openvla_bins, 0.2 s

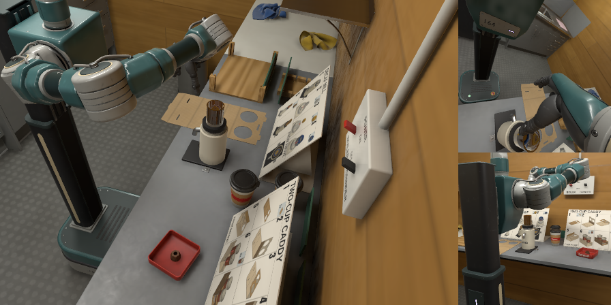R -129 -214 1006, -9 69 71, -60 -61 52, 96, tips 15 -12 123, 23 104 125, 6 106 126, -10 40 66, -22 39 60. Base. Camera 912, 8 -69 -72

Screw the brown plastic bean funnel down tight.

done
